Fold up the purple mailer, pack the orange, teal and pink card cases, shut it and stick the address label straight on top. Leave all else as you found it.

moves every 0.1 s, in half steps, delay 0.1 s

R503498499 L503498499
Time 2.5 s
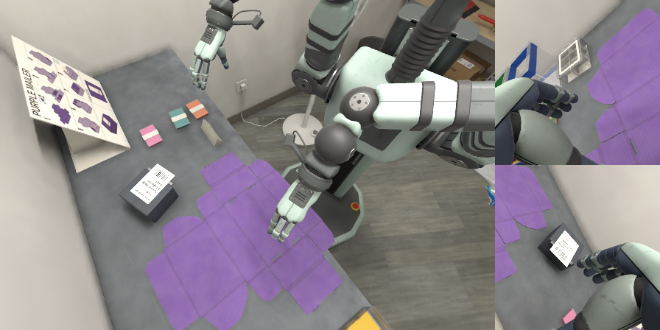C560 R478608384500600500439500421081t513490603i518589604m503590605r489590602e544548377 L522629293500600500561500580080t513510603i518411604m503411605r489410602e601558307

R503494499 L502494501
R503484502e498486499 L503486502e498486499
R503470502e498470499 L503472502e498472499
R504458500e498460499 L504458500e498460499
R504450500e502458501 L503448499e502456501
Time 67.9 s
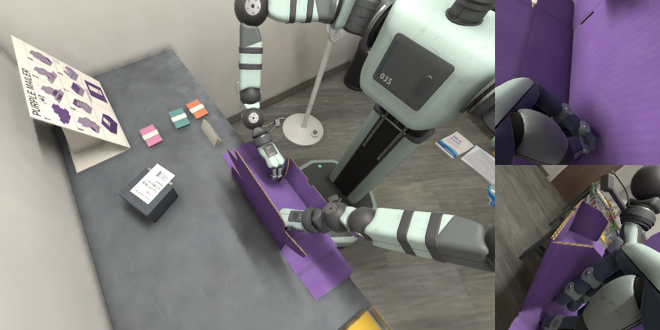C560 R527676344515595474547470417012t514513605i517535603m503540604r490541602e503581416 L529679301491599488592504462000t506468603i516475597m504459604r490460601e595582266

R502502504500500500500t500508498
R489496507495500497500t500506499i500499500m500499500
R474490515492500495500t500506499
R458486526485500493500t500506499i500498499m501499500
R450488539482500491500t500506499
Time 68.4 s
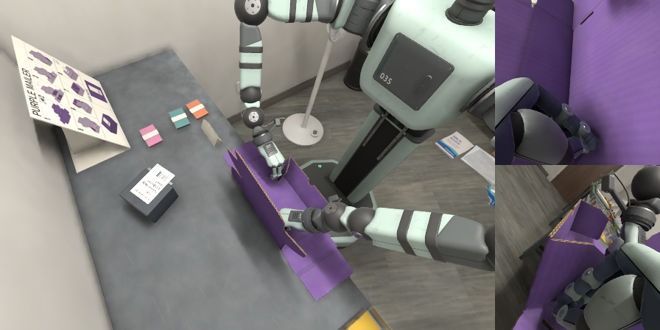C560 R526676346516595472546468417000t513525603i517535603m503538603r490542602e503581418 L529679301491599488592504462000t506468603i516475597m503459604r490460601e595582266

R463498552485500490500t500496501i500502501m500502501
R476504558488500493500t500492501i501504501
R474504557487500494500t500491502i501506502m499504502
R459502550487504494500t500505501
R429496534488510493500
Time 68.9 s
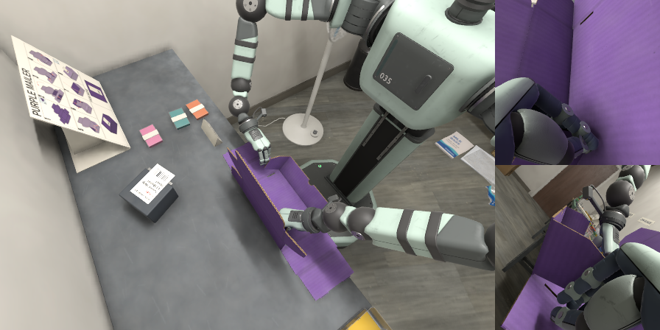C560 R516675359523589460543454423005t513520604i517537603m503540604r490542602e504586431 L529679301491599488592504462000t506468603i516475597m503459604r490460601e595582266

R408492518488514493500
R405494505489518495500t500507500
R410498493490522496500t500506500
R415500482490528496500t500506500
R420502476490532496500t500507500
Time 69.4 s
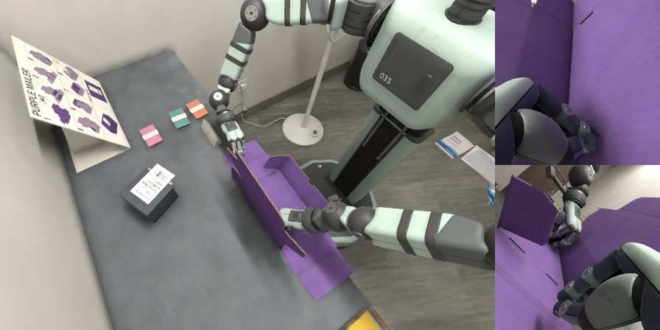C560 R494673362521583448530444423000t513529605i517539604m503542605r490542602e507598437 L529679301491599488592504462000t506468603i516475597m503459604r490460601e595582266

R437504477491528499500t500507500
R457504478493520500500t500506498i500499500m500499499
R483508471494512499500i500501500
R503510462t500503499
R514510459t501506498i500498499
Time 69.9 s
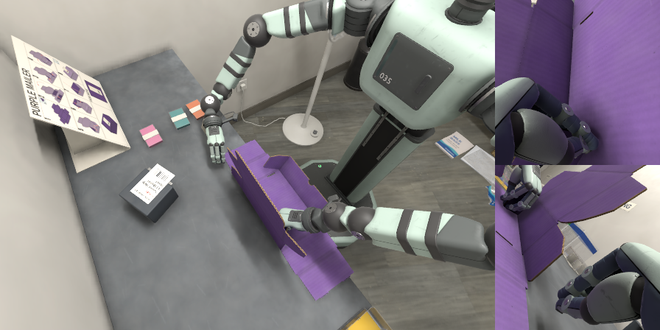C560 R480674355511578439513438423000t512533605i518541605m503541605r490542602e509608433 L529679301491599488592504462000t506468603i516475597m503459604r490460601e595582266

R515508465
R510504480
hold
hold
hold
R500500500
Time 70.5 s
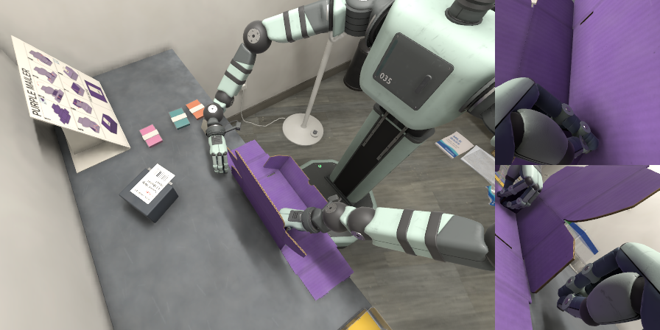C560 R482676348510578438512437423000t512535604i518543605m503541605r490542602e509610429 L529679301491599488592504462000t506468603i516475597m503459604r490460601e595582266

R503500502498498499500
R515500510e503498514
R527500517500496500500e501488524
R531498519502494501500
R528500515503492502500
R521504508503488502500
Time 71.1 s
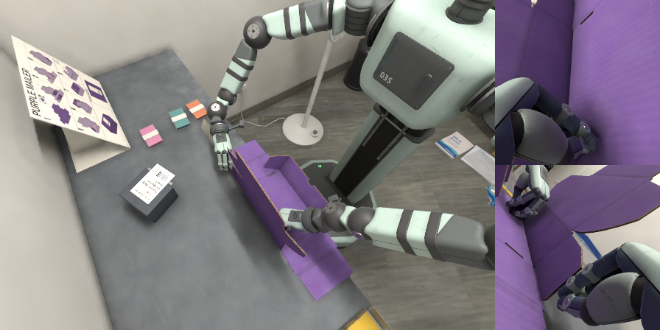C560 R487676351513578439515438423000t512535604i518543605m503541605r490542602e509607434 L529679301491599488592504462000t506468603i516475597m503459604r490460601e595582266

R515510502504482500500
R515512498508478503500
R526508495510474504500
R550500498513470506500
R565498498516472508500
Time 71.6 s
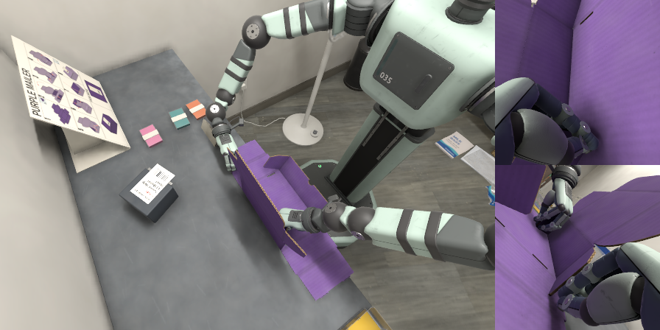C560 R492678352520582446529442424000t512535604i518542605m503541605r490542602e508606429 L529679301491599488592504462000t506468603i516475597m503459604r490460601e595582266

R563500490517484506500
R555502476517492506500
R547504466516498508500
R541506457515500510500
R533504455516500508500
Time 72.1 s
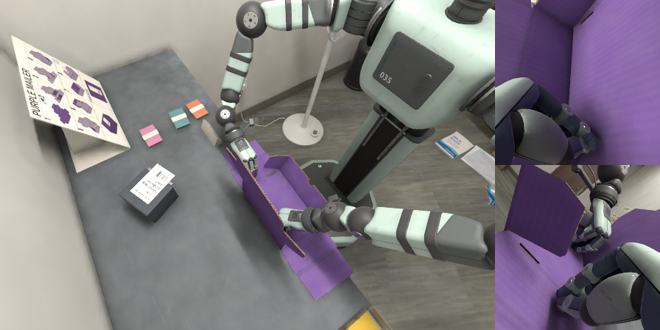C560 R508679347520591463543458420000t512534604i518542605m503540604r490542602e504591420 L529679301491599488592504462000t506468603i516475597m503459604r490460601e595582266

R522500450518498509500
R509498447517498511500t502514495i499491497m501498499
R499496448517500511500t504527486i497482491m501491496r500499500
R494500449512500507500t501527488i498487494m501494498r500498500
R489500465508502505500t502521490i498488494m500496498r500501500
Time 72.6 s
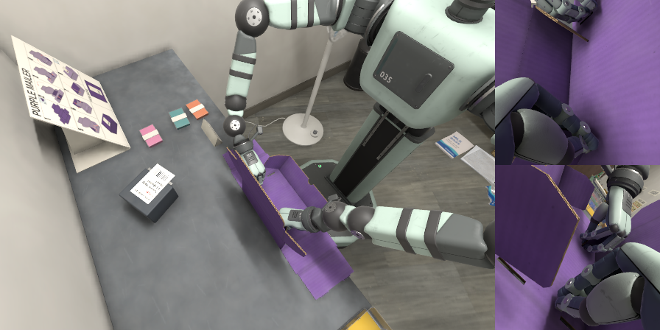C560 R511679337513596476546473416000t513536604i518541605m504539604r490541602e504585409 L529679301491599488592504462000t506467603i516475597m503459604r490460601e595582266

R493498484t501512495i498492497m499499499 L505516503
R497498501500500500500t503521489i498486493m500496497 L503512502501500494500
R498500518495500497500t504524487i499483492 L501504498504500490500
R498502537488500493500 L499498497506500490500
R496502559480500490500t504524486m500495497 L499498497
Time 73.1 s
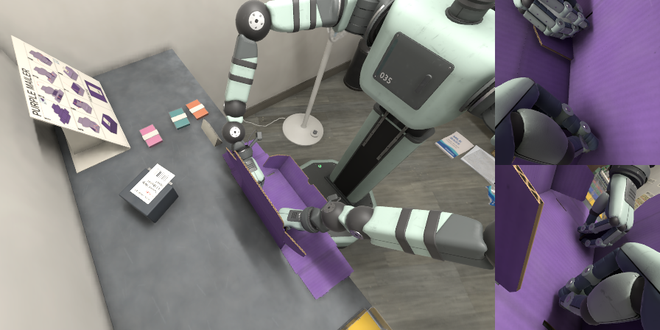C560 R509679335513597477546474415000t513538603i517543606m504539604r490542602e504586409 L529679301494599490592501462000t506466603i516475597m503458606r490459601e594580266

R487502570477500488500t502515492i500488495m499498499 L501498498502500497500t512463476m502517490
R470498559477500488500t501506496i501493497m499500500 L503498499502500497500
R460494546480500490500t500498499i500498499m499502501 Lt511465477m502519488
R464484543485502493500t499496500i498501500m500502501 Lt510466478m503520488r501505498
R475472543492504495500t499498500
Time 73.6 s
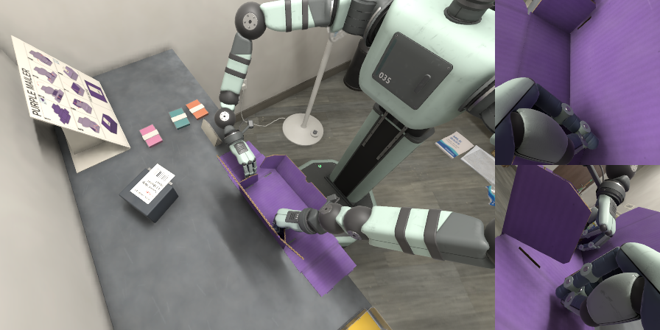C560 R504679348521589461543455421000t512538602i520542605m503539604r490542602e504594422 L528678301497600491592500462000t508463602i516474597m502456607r490459601e594579267

R487458544495506497500e504480554 Lt509467479m503521487
R496458537497508498500e505476548
R501474522
hold
R503500499500500500500
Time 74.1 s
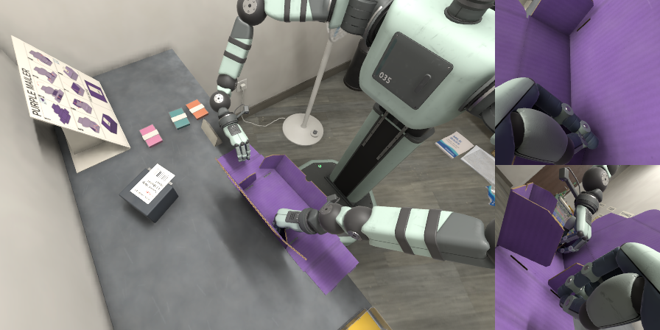C560 R500670358522587455537450422000t512537602i519543605m503540604r490542602e505589433 L529678301497600492592500462000t508463602i516474598m502456607r490460601e594579267

Ri499498500 Lm503522486
R503498499
R503498499 Lt508468480
R503508488503496502500
R504520472510492506500
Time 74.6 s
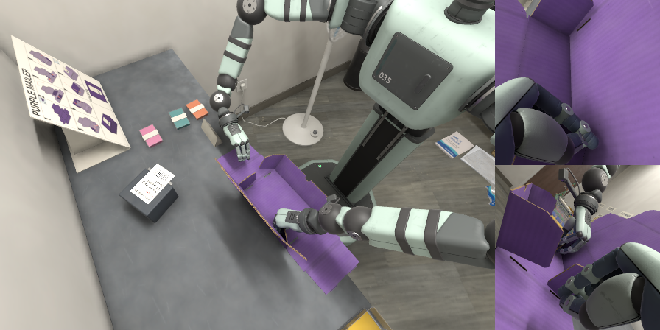C560 R500670358522587455538450422000t512536602i518543606m503540604r490542602e505590432 L528678301497600492592500462000t508463602i516474598m503456607r490460601e594579267

R505528461515488510500
R505532458516488508500 Lm503523485
R505530470513492506500
R502524485507496504500
R502520497 Lt507469480
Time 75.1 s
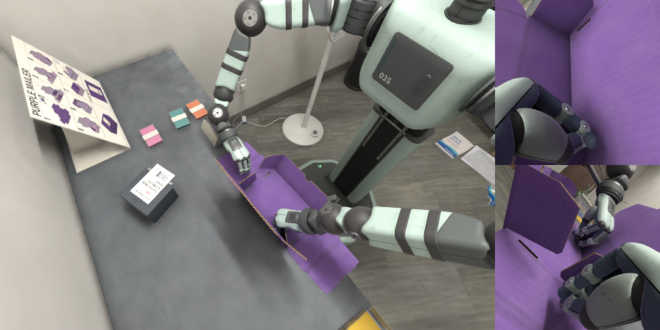C560 R500678349520592467547461421000t512536602i518543606m503540604r490542602e504591421 L528678301497600492592500462000t508463602i516474598m503456607r490460601e594579267

R503514499
R502508501t500501500i500497499 Lm503524484
Rt502517492i498487494m500496498
R503506502500502500500t505529482i497478488m501491495
R507506504500504500500t506534477i496476486m501490494 L504502498
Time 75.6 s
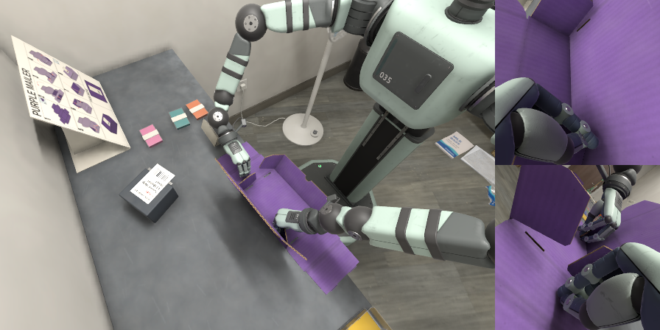C560 R500680349520593467548462421000t512539601i519541605m503540604r490542602e504593419 L529678301497600492592500462000t508463602i516474598m503456607r490460601e594580267

R506506509502506501500 L508502495500498500500
R510506514503506499500i497479487 L511502493t506469480m503524483
R514506516501508498500m500489494 L512502491
R514506516501508498500i497478487 L512502489
R512506515503508499500 L512504489t505469481m503525483
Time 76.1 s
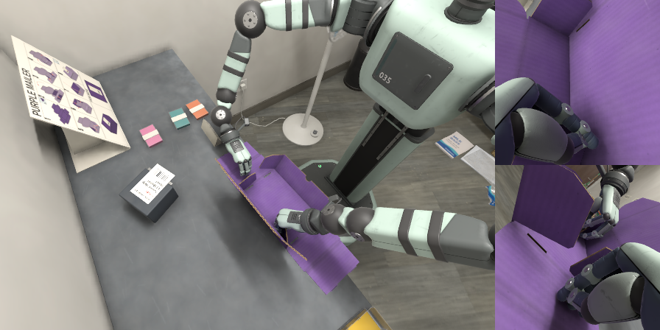C560 R501680350518592466544462419000t512544600i518540604m504541604r490542602e504592421 L530678301497600492592500462000t508463602i516474598m503456607r490460601e595579266

R509506512503508499500t506528478i497479487 L512504489
R507506511t504522485i498483491m500491496 L510504487498496499500
R508506510501504498500t502515490i499488495m499494498 L508504486
R505506508t501508494i500493497m499496499
Rt500500498i502497499m500498500 L505502492
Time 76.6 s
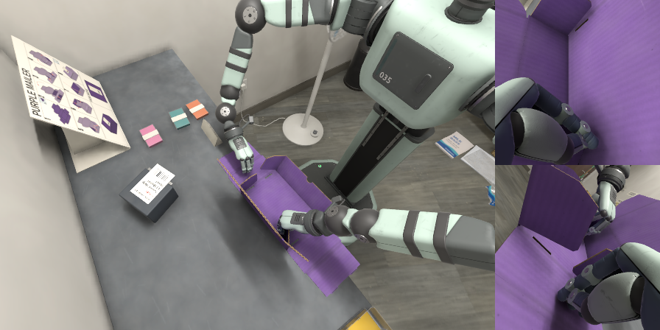C560 R503680353516592465539461416000t510543601i516540605m502541604r490542602e504590424 L532678299497600492593500462000t507463603i516474597m503456607r489458602e597579265

Rt500494500i504502501m501500501
hold
Rm500500501
hold
Lt504470482m503524484r501507497
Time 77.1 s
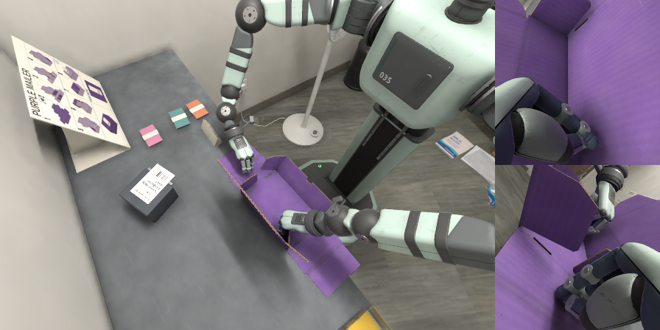C560 R503680353516592465539461416000t511539600i520541605m503542605r490542602e504590425 L532678299497600492593500462000t507464603i516474597m503456607r489458602e597579265

Lt502475487i500503498m502522485r501506497
R503510502 L500504493500500500500t501480490i500500501m502521486r501505498
Rm501499500 Lt500483492i500498501m502520487
R502512504 L500504493500502500500t501484493i500498501m502518489
Ri500499500m501498500 L499504494t501485494
R506512506503502499500 L500504496498502499500t501486494i501497502m502517490r501503499
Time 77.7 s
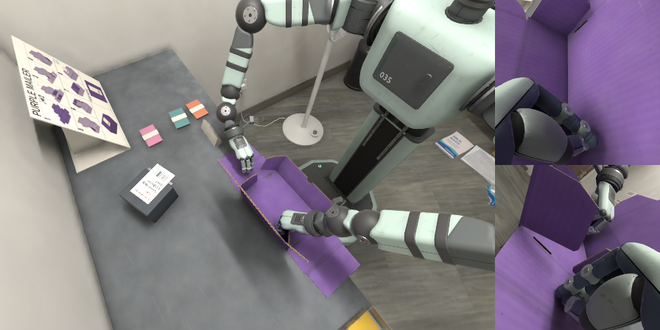C560 R503680353516592465539461417000t511538600i520542606m503542605r490542602e504591425 L532678299496600492592500461000t507465603i516472599m503456606r489459602e597579265

R510512511503504499500t499500501 L500504496498502499500t501486495
R512512515503506499500 L499502497500502500500t501487495i501497502
R517512518504508498500i499500500 L499502497500502500500i501497502
R521512520504508498500i499499500 L499502497500504500500
R520512522504508498500 L498502499i500499500
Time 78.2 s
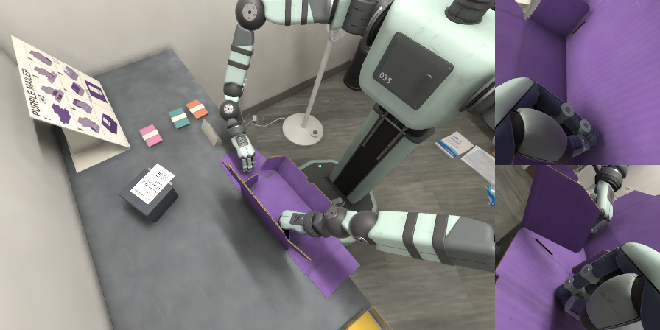C560 R504680355513592463535461415000t510538601i520542605m503544606r490542602e504589428 L531678300496600492591500458000t507465603i517469601m502457606r490460602e596579265

R518512521504508498500t499500500 L498500499500502500500t501488495i500501499
R514512518504506498500
R512514515504504498500 L498500499500502500500i500499501m502516491
hold
R509512508504502498500i499499500
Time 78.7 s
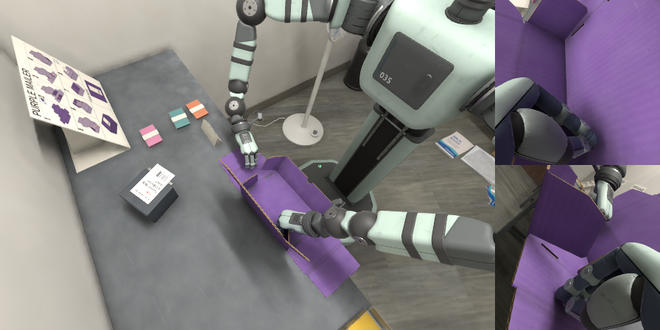C560 R506680357512592463530461413000t509538601i519540605m503545607r490542602e504588430 L531678300496600492590500456000t506466603i516470600m503457606r490461601e596579265

Rt501501501
hold
Lt501486495m501515492r500501500
Rt501502500i499498499
Rt503508498i499494498m501493497
